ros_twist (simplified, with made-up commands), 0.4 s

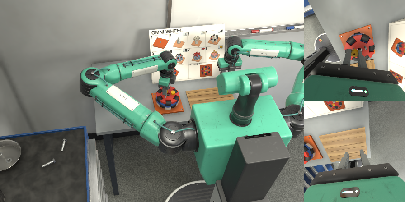R 495 -133 155, 1 0 -100, 0 -100 0, 35. L 481 185 119, 0 0 -100, 89 -46 0, 20. Base. Camera -615 450 1362, 64 -11 -76, -17 -99 1

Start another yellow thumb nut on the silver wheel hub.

right_twist: {linear: {x: 0.000, y: 0.000, z: 0.000}, angular: {x: 0.00, y: 0.00, z: 0.00}}
right_gripper: {position: 0.035}
left_twist: {linear: {x: -0.008, y: -0.004, z: -0.007}, angular: {x: 0.02, y: -0.01, z: 0.10}}
left_gripper: {position: 0.009}
cmd_vel: {linear: {x: 0.000, y: 0.000}, angular: {z: 0.000}}
